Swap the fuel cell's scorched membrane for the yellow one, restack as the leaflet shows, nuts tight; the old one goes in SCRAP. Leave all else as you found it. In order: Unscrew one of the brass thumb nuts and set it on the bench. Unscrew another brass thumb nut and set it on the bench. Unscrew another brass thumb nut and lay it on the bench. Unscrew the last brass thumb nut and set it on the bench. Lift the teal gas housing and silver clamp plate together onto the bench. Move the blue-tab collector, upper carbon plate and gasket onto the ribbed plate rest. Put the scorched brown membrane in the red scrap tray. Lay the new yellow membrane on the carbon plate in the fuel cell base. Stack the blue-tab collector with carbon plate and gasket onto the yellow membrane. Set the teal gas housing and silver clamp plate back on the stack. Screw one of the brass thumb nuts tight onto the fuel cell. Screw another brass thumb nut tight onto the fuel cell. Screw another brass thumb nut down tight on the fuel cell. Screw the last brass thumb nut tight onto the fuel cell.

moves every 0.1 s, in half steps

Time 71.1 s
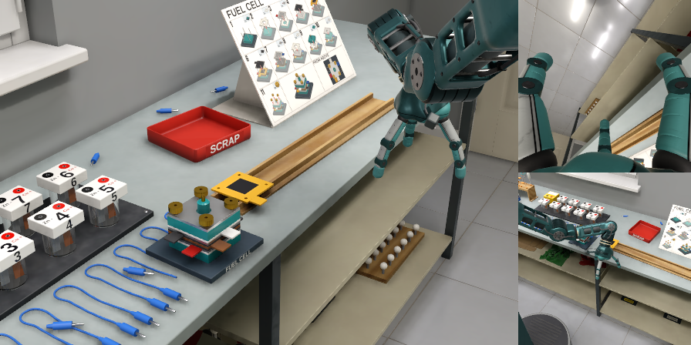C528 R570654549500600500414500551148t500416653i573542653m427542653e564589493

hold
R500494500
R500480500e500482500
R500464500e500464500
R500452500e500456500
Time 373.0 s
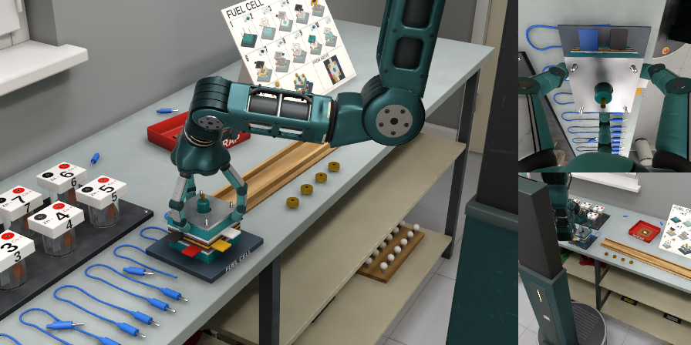C528 R474664520500600500542500409093t500441653i549528652m459524652e547607500

Rt501520499i478475495
Rt501520499i478475495
Rt501520499i479476496
R500500500t501515499i482485498m507496499
Rt500505500i494494500m502499500
Rt500499500i501500500m499500500
Rt500499500m499501500
Rt500498500i501501500m498501500
Rt500498500i501501500m498501500
R500498500t500495500i504503500m494504500
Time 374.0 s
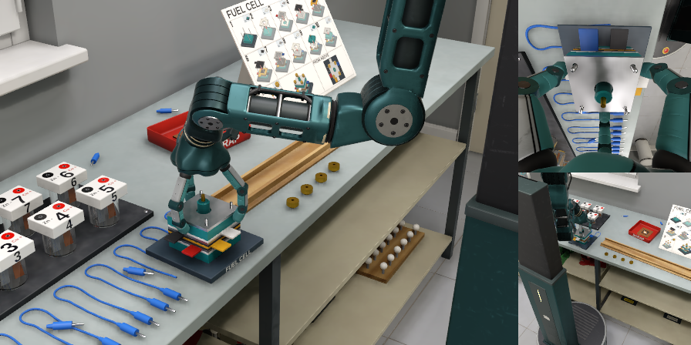C528 R474664520500600500542500409099t500437652i552530652m456525652e547607500

R500486500t500494500i507504500m488507500
R500470500t500497500i505503500
R502460501t500501500i501501500
R502460501m497502500
R500474500t500502500
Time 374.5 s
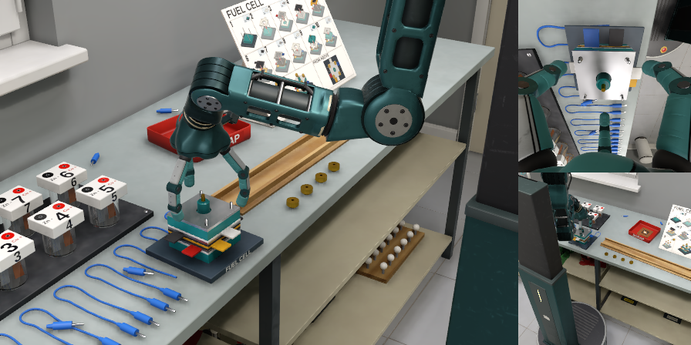C528 R474657521500600500542500409113t500434652i557533653m445532652e547607500

hold
hold
hold
R502474501t500506500i495497500m505497500
R505452510500502500500t500511500i490494500m510494500
R520460540500510500500t500511500i490494500m511494500
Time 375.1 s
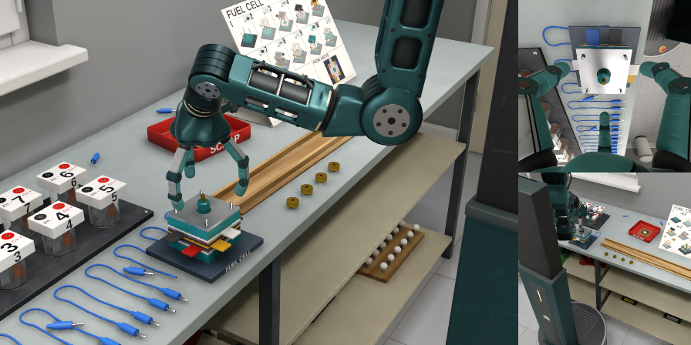C528 R474650521500600500542500409103t500441652i552530653m449530652e546607500

R534482571500520500500t500507500i490494500m510494500
R544494589500524500500t500504500i490494500m510494500
R548498593500524500500t500504500i490494500m510494500
R548500593500524500500t500506500i490494500m510494500
R548500593501526498500t500510500i490494500m510494500
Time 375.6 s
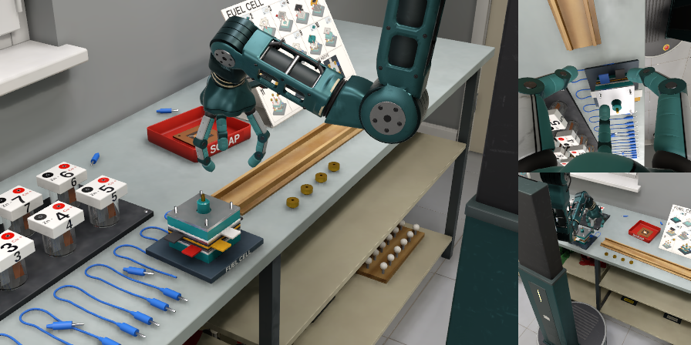C528 R486648544499600499522499402073t500451652i537521653m464521653e548607502

R545500594503526499500t500512500i489494500m510494500
R546500597503524499500t500512500i491495500m504497500
R546500597501524498500t500512500i495497500m504497500
R547500595501526498500t500502499i497498499m504498499
R547500595503526499500t500507498i489493496m513492496
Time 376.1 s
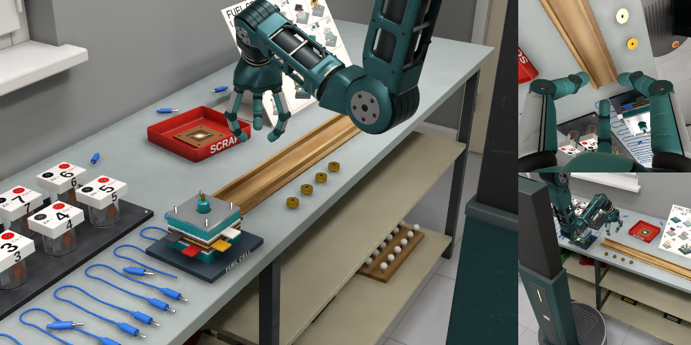C528 R498648568500600499500499400047t500467653i526515653m473516652e544606509

R545500594503524499500t500504500i499499500m502499500
R545500594501524498500t500507499i494497498m505497498
R545500594501526498500t500499501i505503502m495503502
R547500595503526499500t500500501
R546498592502524501500
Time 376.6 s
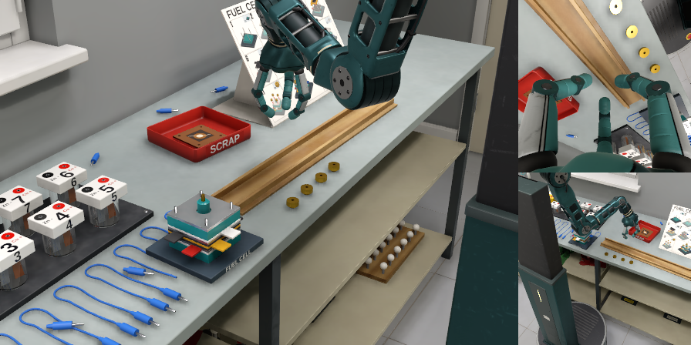C528 R512648597500600500474500404039t500471652i523513652m477513652e540602524

R541498582502522501500
R531500567501518498500
R519500538
hold
hold
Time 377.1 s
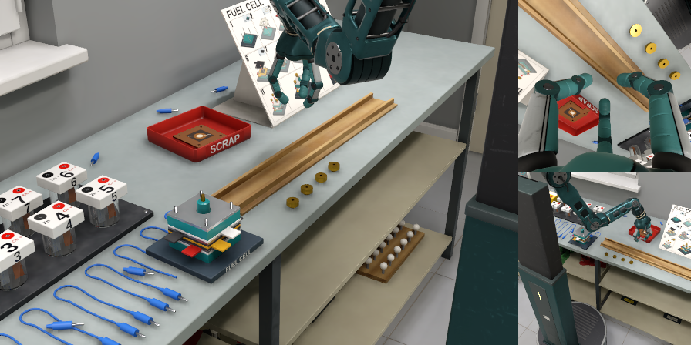C528 R519648611500600499462499408041t500471653i525514652m475514652e538598535

R498498499
B499500500
B490500500
B476500500
B462500500
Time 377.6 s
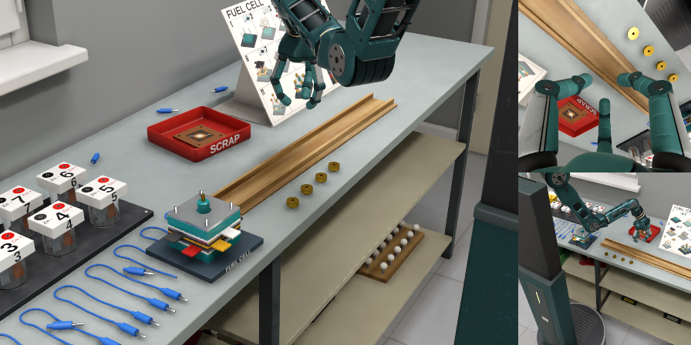C528 R522648609501600500462500408041t500471653i525514652m475514652e542598532

B454500499
B455500499
B464500500
R495504504500502500500 B481500500
hold
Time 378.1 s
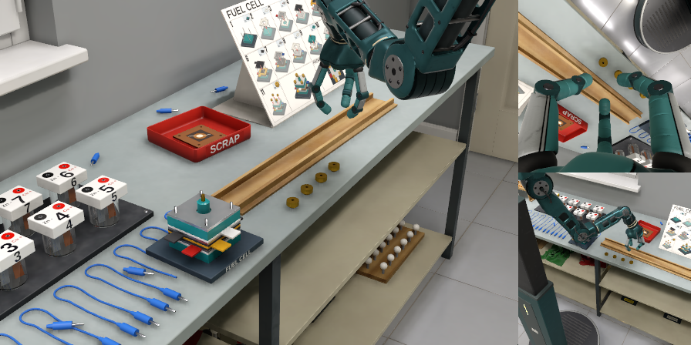C528 R541647595499600501461500408041t500471653i525514653m475514652e558598520

hold
hold
hold
hold
hold
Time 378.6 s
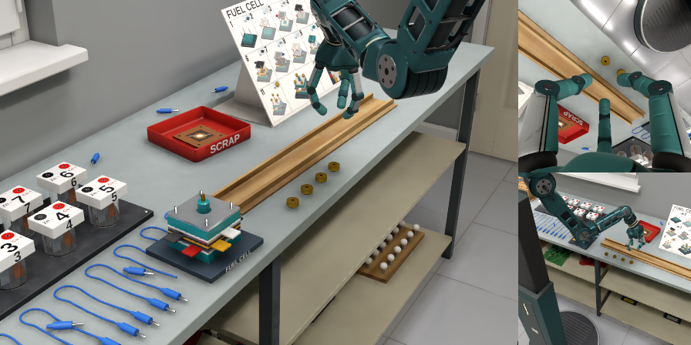C528 R539648597500600500461500408041t500471653i525514653m475514652e558598520

hold
hold
hold
R500502500
R502518497500496500500
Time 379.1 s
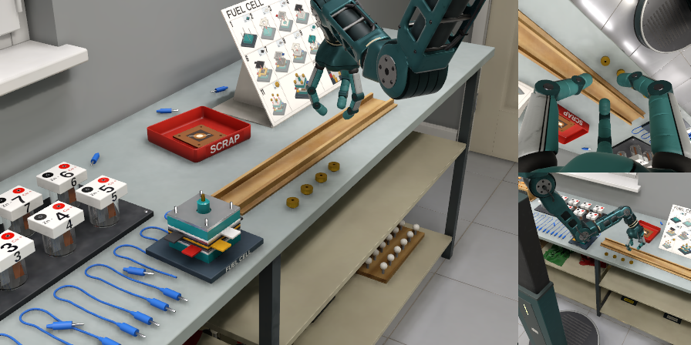C528 R539648597500600500461500408041t500471653i525514653m475514652e558598520

R501538498500492500500
R500560500500488500500
R497574501500486500500
R498580499500486500500
R500576500502486501500
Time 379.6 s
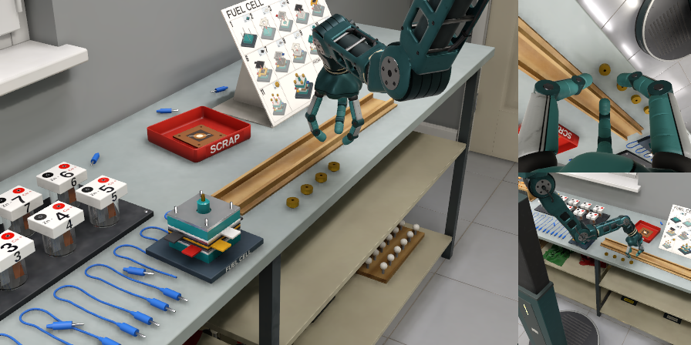C528 R539665596500600499471499404041t500471653i525514653m475514652e559599519

R501560498502488501500
R501540498500492500500
R500520500500496500500
hold
R497500501
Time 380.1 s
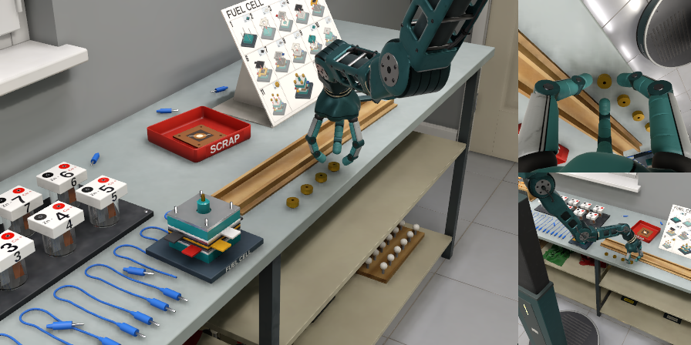C528 R539675596500600499478499402041t500471653i525514653m475514652e559598521

hold
R500500500
R500512500
R498522499
R498526499
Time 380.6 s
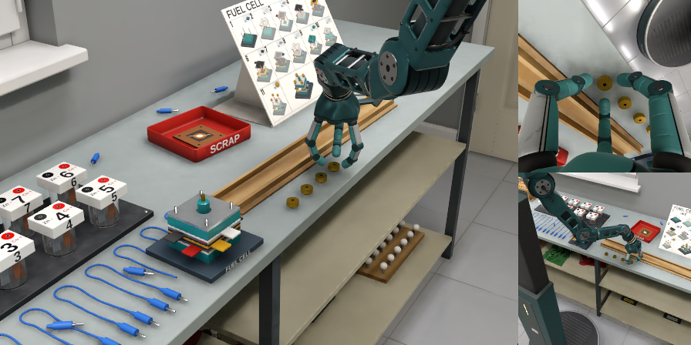C528 R539676596500600500478500403041t500471653i525514653m475514652e558597522

R498522499
hold
R500502500
hold
hold
Rt500503500i498499500m502499500
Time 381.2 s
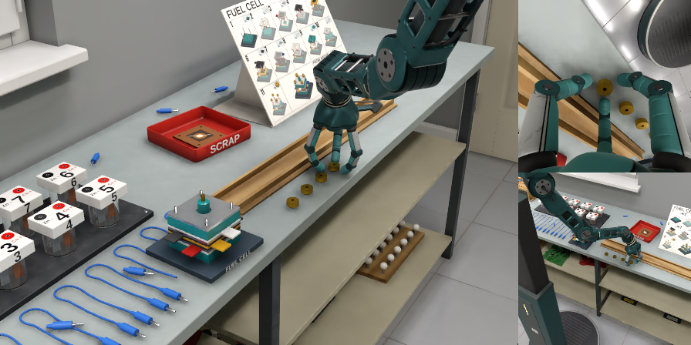C528 R538680596500600500478500402041t500471653i525514653m475514652e557597523

R500500500500498500500t500509500i493496500m507496500
Rt500512500i489494500m510494500
Rt500505498i494496498m506496498
R500500500t500520490i475486485m525486485
Rt500533478i461477466m539477466
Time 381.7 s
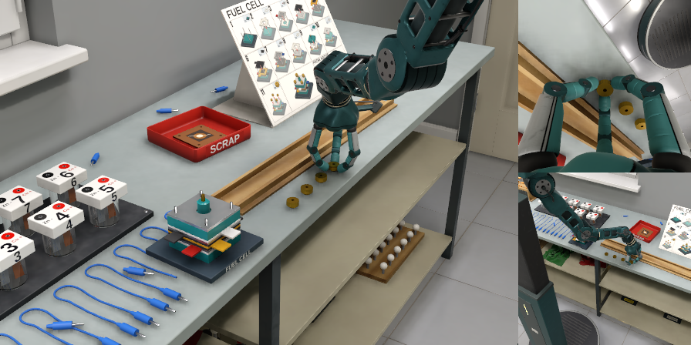C528 R538680596500600500479500402022t500481652i517510652m483510652e558597523

Rt500541467i454473449m546474450
Rt500541467m545474450
hold
hold
R500476500
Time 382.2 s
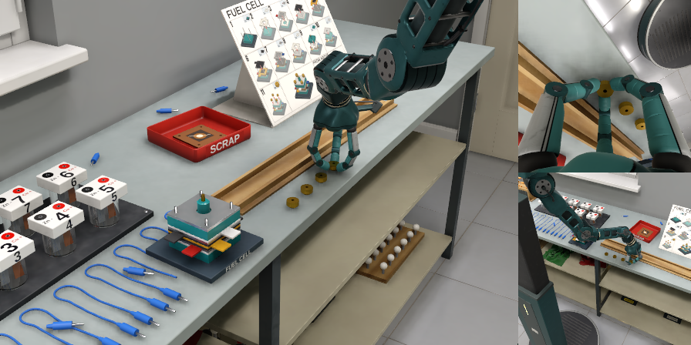C528 R538680596500600500479500402017t500484650i515509650m486508650e558597523

R500450500
R500424500
R499406497500500500500
R496398495
R490408489500496500500
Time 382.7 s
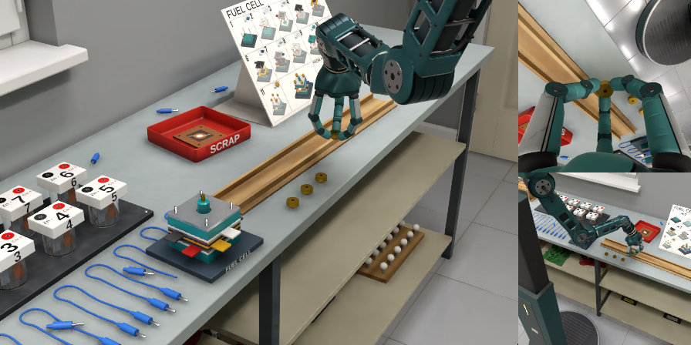C528 R538659596500600500479500402017t500484650i515509650m486508650e560599517

R472434473498486499500
R451462453498478499500
R435484438500472500500
R426496430500468500500
R423500426498468499500
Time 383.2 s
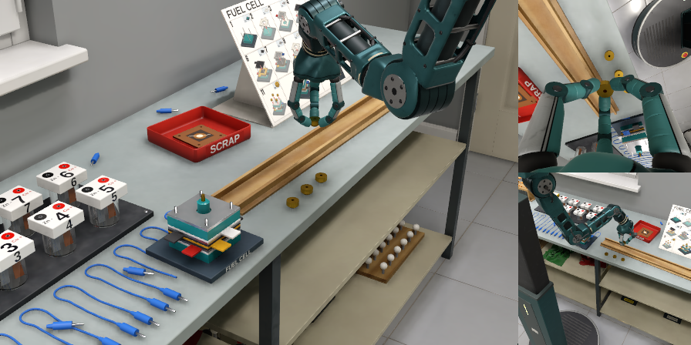C528 R524649583500600501500501400017t500484650i515509650m486508650e558602509

R423500426497468501500
R423500426499466502500
R425500428499466502500
R425500428499468502500
R423500426500468500500
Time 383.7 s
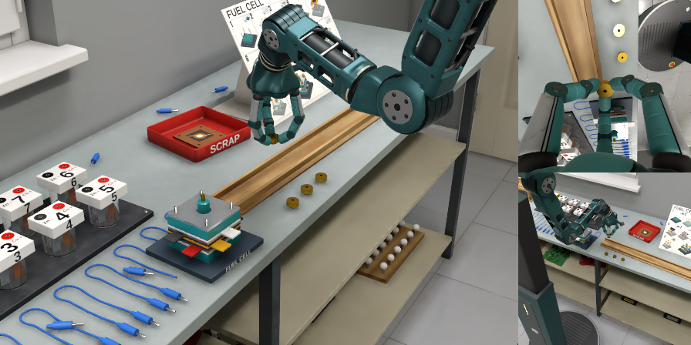C528 R503649562500600500531500405017t500484650i515509650m486508650e556604501

R423500426500466500500
R422500425499466502500
R423500426497468501500
R424500429497468501500
R427504431499468502500
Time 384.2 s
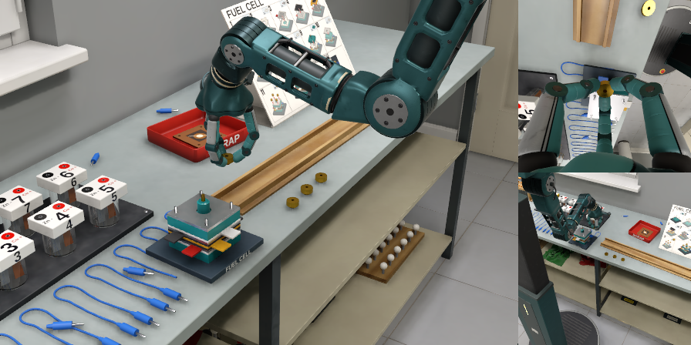C528 R481649542501600500559500420017t500484650i515509650m486508650e549603497

R436510439499472502500
R460524461499482502500
R485536486
R498526499
R502508501
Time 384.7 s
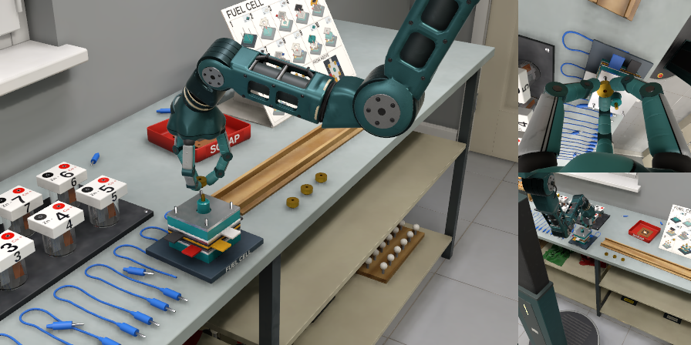C528 R472655533500600500570500429017t500484650i515509650m486508650e545602496

hold
hold
R500504500
R501510503
R501514503
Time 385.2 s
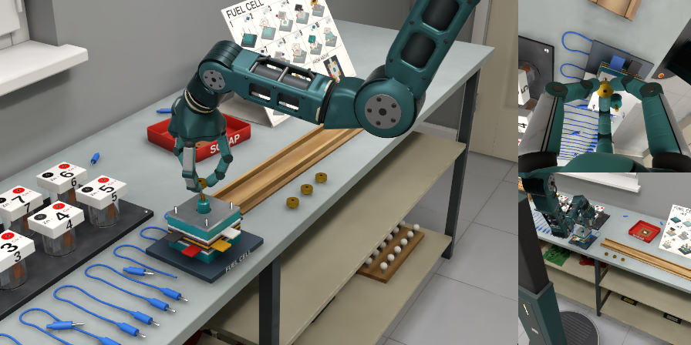C528 R472656533500600500570500429017t500484650i515509650m486508650e546602496

R502514501
R500514500
R500512500
R500506500
R500502500
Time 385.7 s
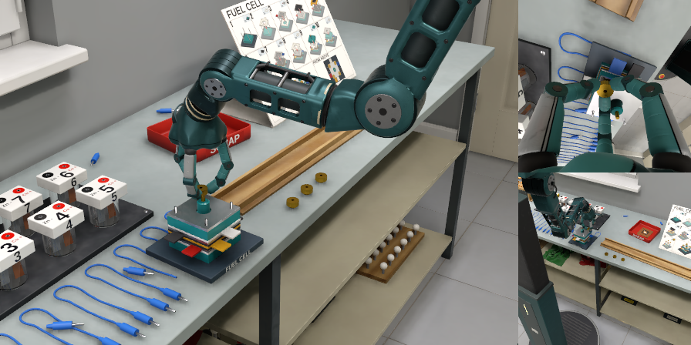C528 R472659533500600500570500429017t500484650i515509650m485508650e546602496

hold
hold
R500500500500528500500
R500500500500558500500
R500500500501582498500
R498500499501598498500
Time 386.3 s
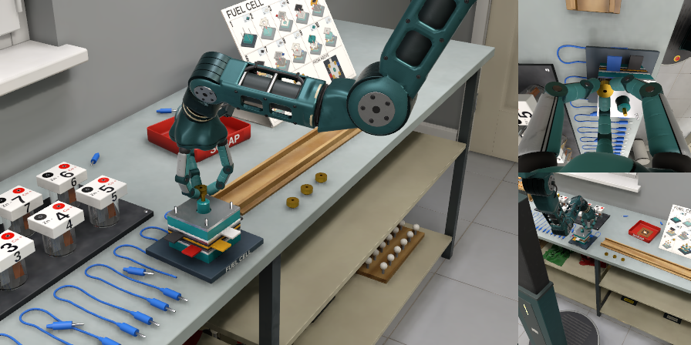C528 R472659533500600500546500411017t500484650i515509650m485508650e541600496

R498500499500606500500
R498500499499608502500
R498500499500610500500
R498500499500608500500
R498500499499608502500
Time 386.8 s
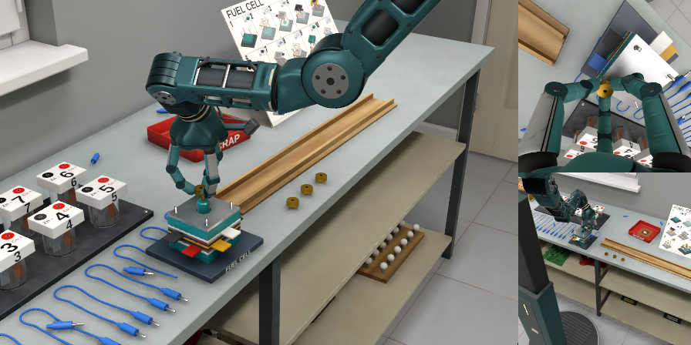C528 R472659533500600501450500414017t500484650i515509650m486508650e524590500

R498500499499608502500
R496500500499608502500
R496500500499610502500
R496500500499610502500
R497500501499610502500
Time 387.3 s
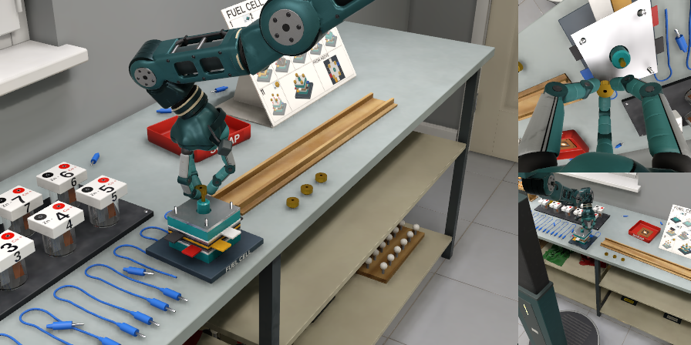C528 R473659533499600501400499508017t500484650i515509650m485508650e510573511

R497500501498610503500
R497500501498610503500
R496500502498608503500
R496500502498610503500
R496500502499610502500
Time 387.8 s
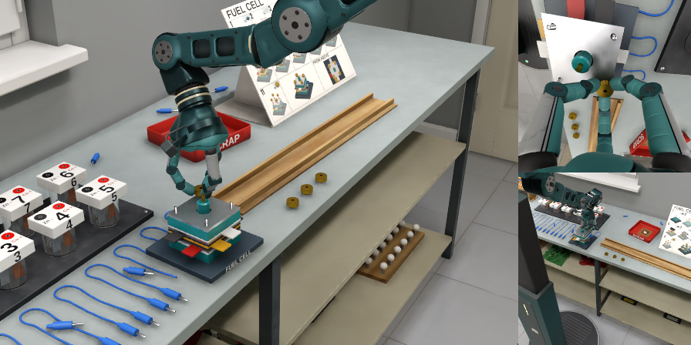C528 R472659533500600501456499590017t500484650i515509650m486508650e518579517

R496500502497608501500i455473449m545474450
R498500503498610503500
R498500503501610503500
R499500502501610503500
R499500502501608503500
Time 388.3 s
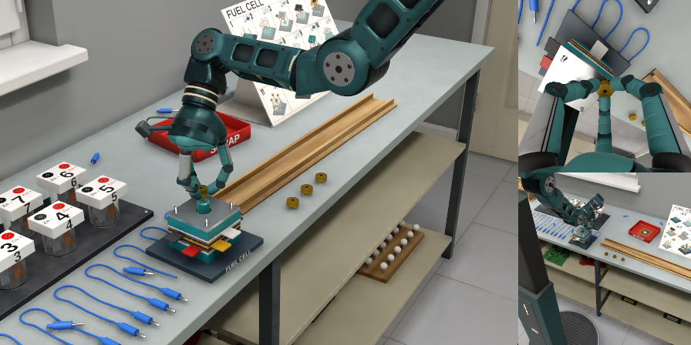C528 R472659533501600500554499584017t500484650i515509650m485508650e535594511

R499500502501608503500
R499500502501606503500
R499500502501592503500
R500498500502570501500
R500498500502540501500
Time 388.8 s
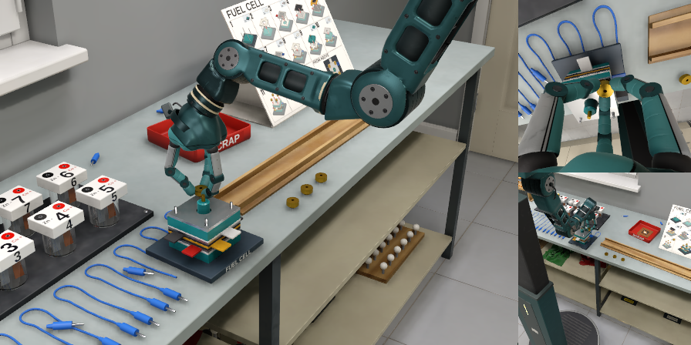C528 R472659533500600500598500517017t500484650i515508650m485508650e546601501

hold
hold
hold
Rt500523487i472483480m528483480
Rt500501500i499500500m501500500
Rt500499500i501500500m499500500
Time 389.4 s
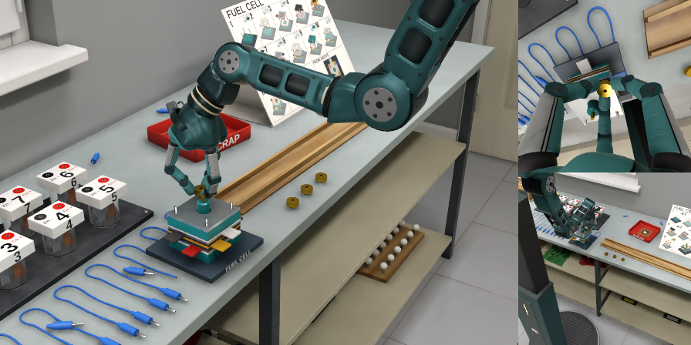C528 R472659533500600500600500506018t500484650i515509651m485509651e547601500

Rt500499500
R500490500500494500500t500499499i500500499m500500499
R500480500500484500500t500498499i501501499m499501499
R499478502500466500500t500492500i506504500m493504500
R500484500498444499500t500492501i507504501m493504501
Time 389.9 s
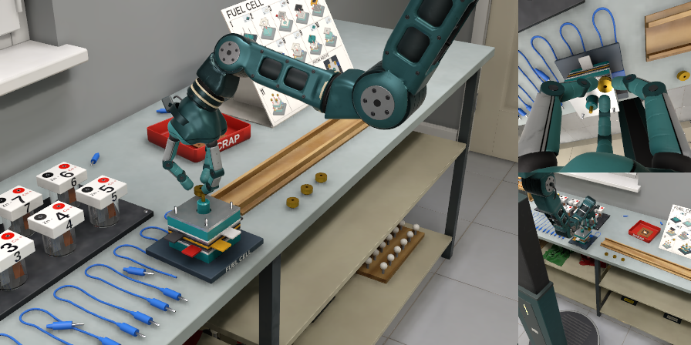C528 R472656533500600501598500520026t500479651i518511651m482511650e546601502

R500494500498420499500t500493502m494504502
R499498502500402500500i503502501
R499500502500394500500
R497500501500394500500
R496500502500394500500
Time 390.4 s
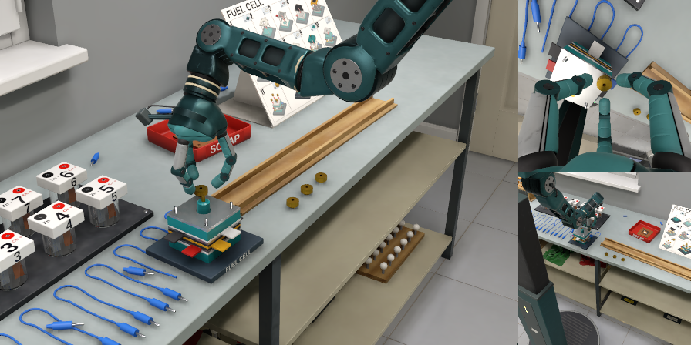C528 R472655533500600501546500589040t500472652i524514652m476514652e535593511

R493498503500392500500
R493498503500392500500
R494500501502394501500
R494500501502394501500
R496498500501394498500
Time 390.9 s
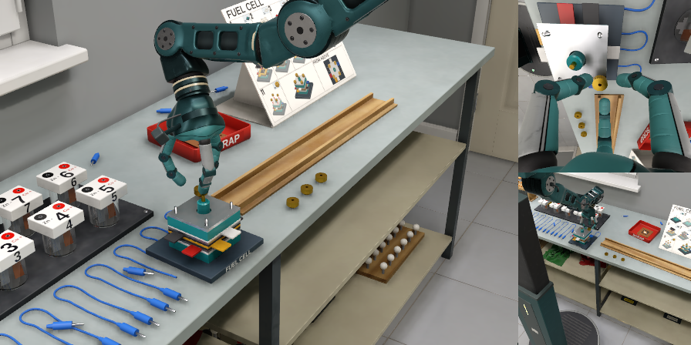C528 R471655534498600501457499590040t500472652i524514652m476514652e517577517

R496498500501392498500
R498500499501392498500
R501500498501392498500
R504500498501394498500
R507500497503394499500
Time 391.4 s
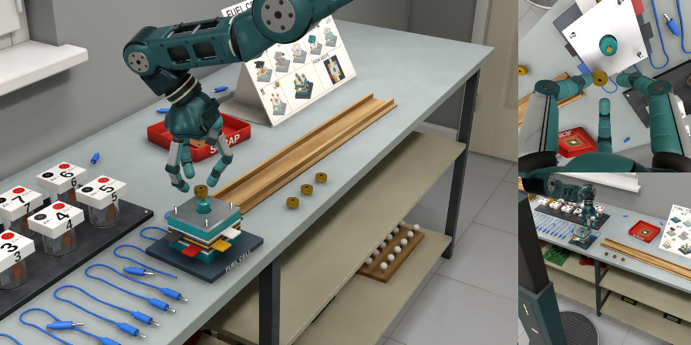C528 R470655534499600500400499500040t500472652i524514652m476514652e510574511

R508500495501394498500
R508502495501394498500
R507502497501394498500
R507502497501392498500
R505500496501392498500
